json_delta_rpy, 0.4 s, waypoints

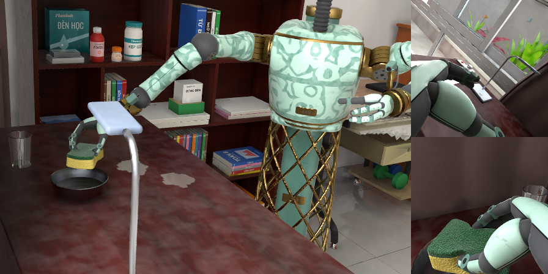R 504 -498 97, 74 9 -67, 15 -99 3, 38, tips 12 14 104, 18 63 105, 3 65 106. L 436 96 280, 26 -96 -15, -96 -26 2, 81, tips 13 10 103, 18 -89 104, 3 -89 105. Camera 1553 39 567, -92 -21 -34, -25 96 9

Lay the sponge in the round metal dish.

{"right": {"position": {"x": 13.1, "y": -0.4, "z": -0.4}, "rotation": {"roll": -0.3, "pitch": -0.5, "yaw": 1.1}, "grip": 0.25, "thumb": {"thumb_x": 0.6, "thumb_y": 9.7, "thumb_z": -1.0}, "index": {"index_x": 0.0, "index_y": -4.6, "index_z": -0.4}, "middle": {"middle_x": 0.2, "middle_y": -4.3, "middle_z": -1.0}}, "left": {"position": {"x": -0.3, "y": -0.3, "z": -0.1}, "rotation": {"roll": -0.1, "pitch": 0.0, "yaw": -0.1}}}
